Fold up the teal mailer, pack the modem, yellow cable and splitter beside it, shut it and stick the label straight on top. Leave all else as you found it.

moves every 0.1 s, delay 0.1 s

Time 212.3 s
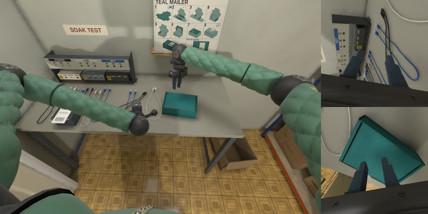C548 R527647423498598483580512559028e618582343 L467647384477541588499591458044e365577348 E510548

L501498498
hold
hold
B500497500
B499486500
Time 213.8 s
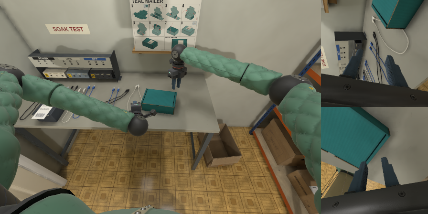C548 R525647423497598483580513559028e614583344 L465647384476541588498591458044e361577348 E510548

hold
hold
hold
hold
hold
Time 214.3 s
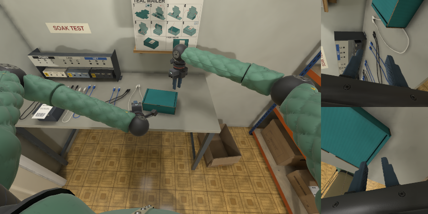C548 R527647423498598483580512559028e618582343 L467647384477541588499591458044e365577348 E510548

hold
hold
L479497495
L457497490e459488469
L445497488e450484459
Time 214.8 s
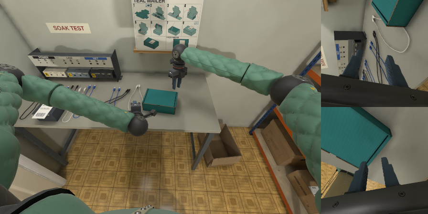C548 R526647423498598483580512559028e618582342 L463647383477541588499591458044e361576345 E510548

L447496488500499500500e455484459
L446497489500498501500e455485455
L446497489e459486451
L448497490500499501500e461485449
L447498489500498501500e462490443
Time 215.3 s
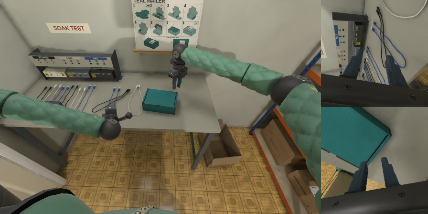C548 R527647423498598483580512559028e619582343 L434646378475541588499591458044e336568321 E510548

L448497489e465492439
L447497489
L446497489500498501500
L447496489
L447497489501498501500
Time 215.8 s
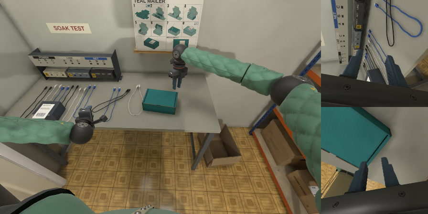C548 R527647423498598483580512559028e619583343 L406646372472541587499590457044e318561286 E510548

L447497489
L447497489500499501500
L447497489500499501500e493487447
L446497489500498500500e495490449
L447496489500498500500e498490454
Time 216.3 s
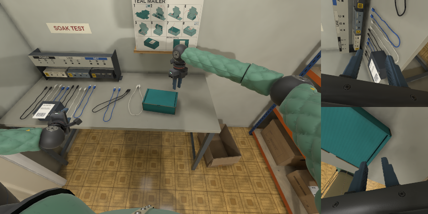C548 R527647423498598483580512559028e619583343 L376645367469540586499591458044e311553254 E510548

L447497489500498501500e500491460
L447499490
L447503492500499501500
L448507494500499501500
L454515500500498500500e500502498
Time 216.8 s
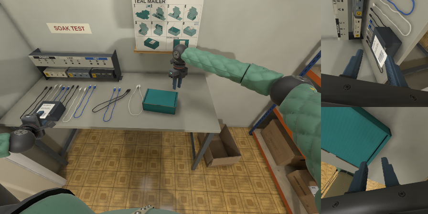C548 R527647424498598483580512559028e619583344 L347645362467540585499591458044e312547230 E510548

L461523505500498500500e499510513
R501499499 L474528510500498501500
L484528511
L493518507
hold
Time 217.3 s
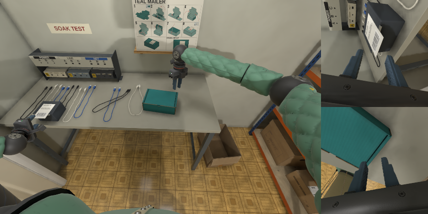C548 R528647424498598483580512559028e619583344 L329659365464540585500591458044e311550235 E510548

hold
hold
hold
hold
L501499500
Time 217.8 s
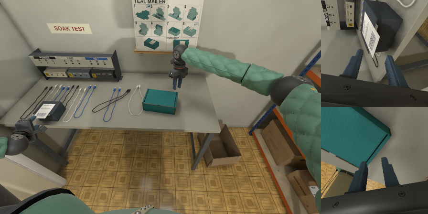C548 R528647424498598483580512559028e619583344 L328660366464540584500590457044e311550236 E510548

L502498500
hold
hold
hold
L497501508
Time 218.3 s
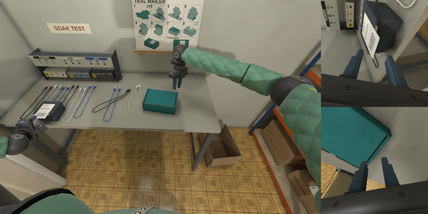C548 R528647424498598483580512559028e619583343 L329660366464540584500590457044e311550236 E510548

L494504517
L494503520
L494501518
L495500514
L496499511501501500460
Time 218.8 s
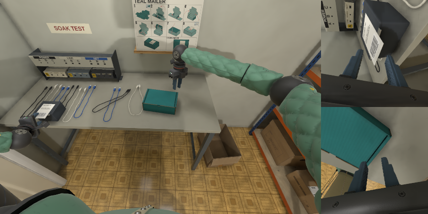C548 R528647424498598483580512559028e619583343 L326662374464540584500590457044e311551243 E510548

L498498507501501500460
L499498502500500500460
L500498500500500501478
hold
hold
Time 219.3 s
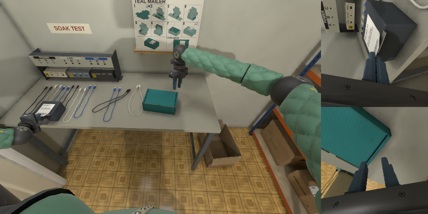C548 R528647424498598483580512559028e619583343 L325662378464539585499591458000e311552246 E510548

hold
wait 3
L500498498
hold
hold
L500489499e500503499
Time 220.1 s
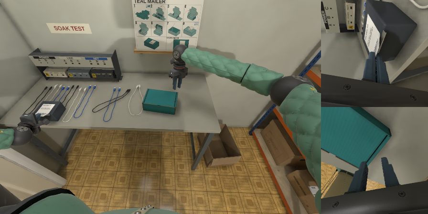C548 R528647423498598483580512559028e619583343 L324662377464539585499591458000e311552246 E510548

L501477500
L503461502
L507449503
L517449505
L529456507e500497500
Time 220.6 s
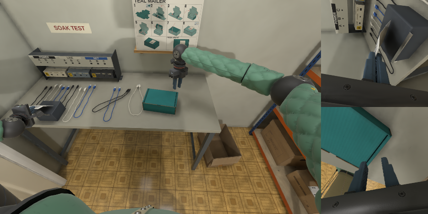C548 R528647424498598483580512559028e620583344 L326644379464539585499591458000e311549236 E510548

L542470509e499503514
L550483510e499508528
L555493510
L555499509
L557501508
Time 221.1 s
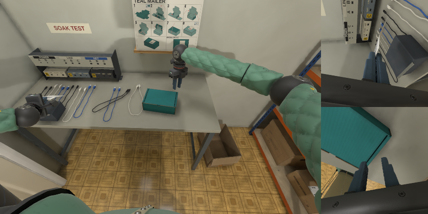C548 R528647424498598483580512559028e619583344 L350634385464539585499591458000e311550242 E510548

L556501508500501500500
L558500508
L555500508500502500500
L556501509
L556501509500502500500
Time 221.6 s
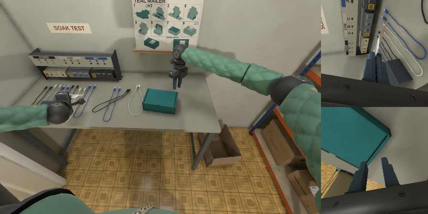C548 R527647423498598483580512559028e619583343 L380635390466539586498591458000e313555267 E510548

L556501509e518513560
L557500508500502500500e522512561
L557500509e525513561
L556501508500502500500e528512559
L555501508
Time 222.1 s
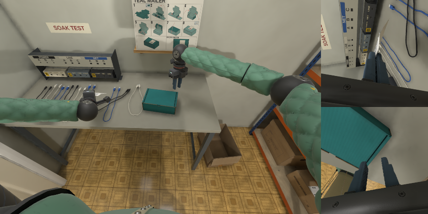C548 R527647423498598483580512559028e619583343 L410637395469539586497590458000e322561296 E510548

L555501508501502500500
L556501509
L555501508500502500500e539513551
L556500508e541513549
L555500508500502500500e544513546
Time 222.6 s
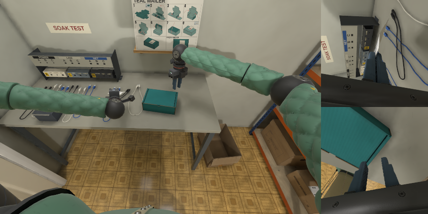C548 R527647423498598483580512559028e619583343 L440638401472539588495591458000e339569324 E510548

L555501508e545514543
L555500508500502500500e547513540
L555501508500502500500e548512537
L557501508500502500500e550513535
L557501508500502500500e551513532
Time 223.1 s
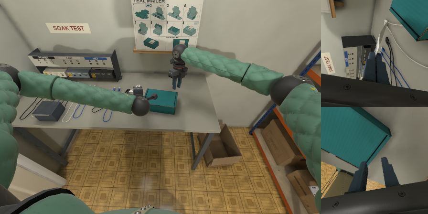C548 R527647423498598483580512559028e618583343 L469640406474539588494591458000e362575347 E510548

L555501508500502500500e550513528
L552500508e549511525
L550501507500502500500e546511521
L544500506e541508517
L538500505
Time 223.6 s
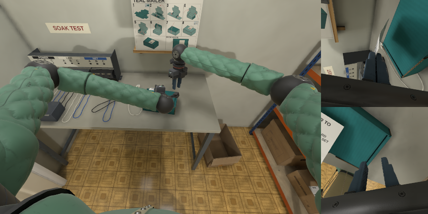C548 R526647422498598483580512559028e618582342 L496641411477539589493591458000e387581361 E510548

L523499502
L508499499
L501498499
hold
L500501499
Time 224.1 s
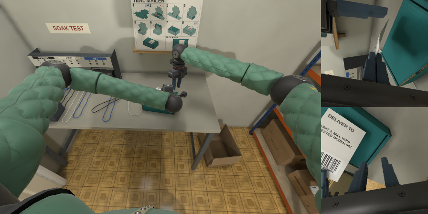C548 R526647422498598483580512559028e618582342 L504641413477539589493591458000e397583365 E510548

L501511499
L502522499500501500500
L502523497e506512499
R498499500 L500517495
R482501507 L499514493
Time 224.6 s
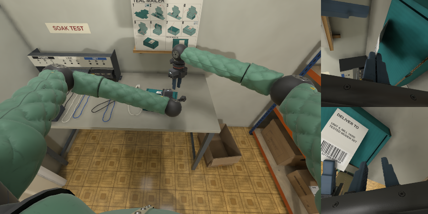C548 R526647422498598483580512559028e618582342 L505650412478539589492591458000e398586364 E510548

R466504514500501500500 L499515491
R460512516500502500500 L498515492
R466521513 L498515493
R477528506501502500500e465514507 L500514494
R489528500e478513502 L502511496
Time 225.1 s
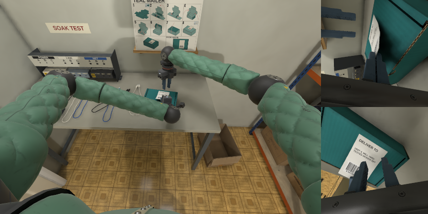C548 R510654429497598482581513557028e601586348 L504659409478539589493591458000e399592363 E510548

R497526498 L502506497
R500520498
R500511498 L501499498
L501499498500500500510
R500499497 L501499498500500500508
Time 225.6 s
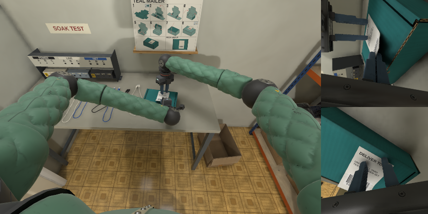C548 R508664430497599484582512556028e596591348 L504661409478539589493591458000e399594363 E510548

R499492494 L501498499
R497491484 L501496499
R496493474
R498503478 L501495497
R500510490 L502495494
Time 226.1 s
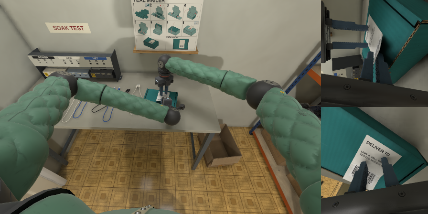C548 R506662422497599483582512556028e601591346 L504661408478539589493591458006e399594362 E510548

R500510496 L504493486e505499502
L502490478e503498502
Re491503502 L484484479496500501500
R500504498 L464480486492500502540
R499498497 L452477496490500502540
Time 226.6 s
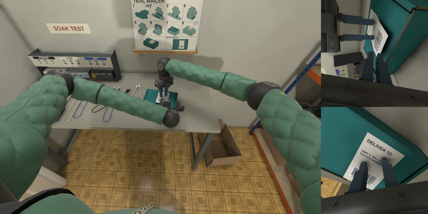C548 R506664422497599484582511556027e601592346 L500656401478542588492589455006e396592363 E510548

R498492493 L450478502489500502540e449473483
R496490479 L453479508489500502540e453472482
R496492467 L457480511490500502531e460473482
R497503472 L463483511490500503500
R499512486 L469485510491500502500
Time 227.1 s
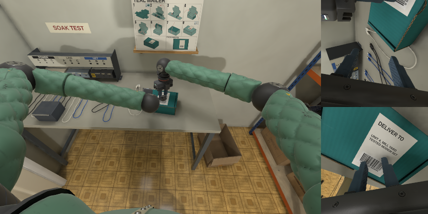C548 R505662412497599484582512556028e606592344 L476645403476558578489578439060e371577352 E510548

R500512496 L481491507494499501500
hold
hold
hold
R500505499 L501499500
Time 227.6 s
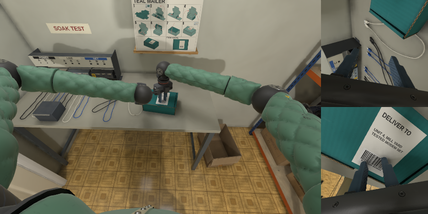C548 R505664411498599484582511556027e607594344 L469643407475563573488573433060e363572349 E510548

hold
R500502498
R502487498
R505469497499500501532e504487503
R512456494e512480502
R518457491
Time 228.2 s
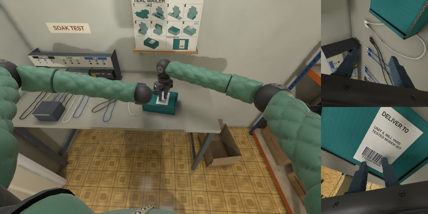C548 R506659410497599483582512556028e609591344 L469643406475563573488573433060e363572348 E510548

R524462489
R527471488
R528477489
R525484489
R515492493
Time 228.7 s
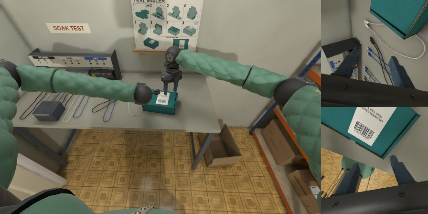C548 R518641406497599483582512556060e622583341 L469642406475563573488573433060e363572348 E510548

R505497497
hold
hold
hold
hold
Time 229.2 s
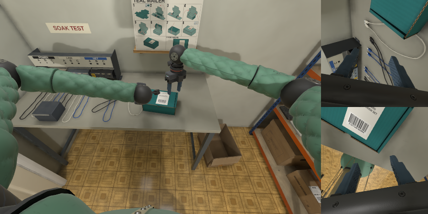C548 R521639404497598483582512556060e626582339 L468643406475563573488573433060e363572348 E510548

R502498498
R503498498
hold
hold
hold
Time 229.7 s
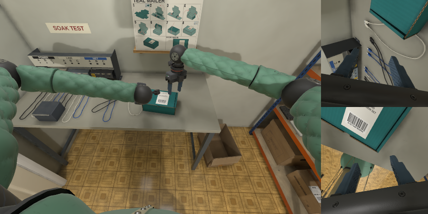C548 R522639404497598483582512556060e626582339 L469643406475563573488573433060e363572348 E510548

hold
hold
hold
hold
hold
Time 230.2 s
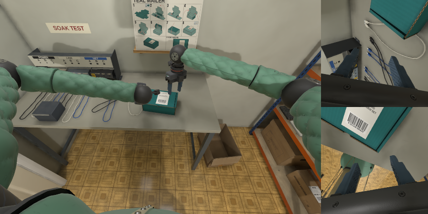C548 R522639404497598483582512556060e626582339 L469643406475563573488573433060e363572348 E510548

hold
hold
hold
hold
hold
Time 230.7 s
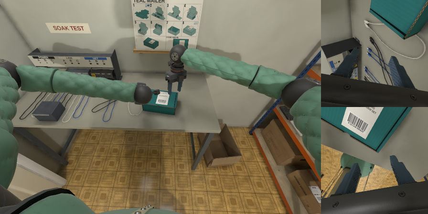C548 R522639404497598483582512556060e626582339 L469643406475563573488573433060e363572348 E510548

done
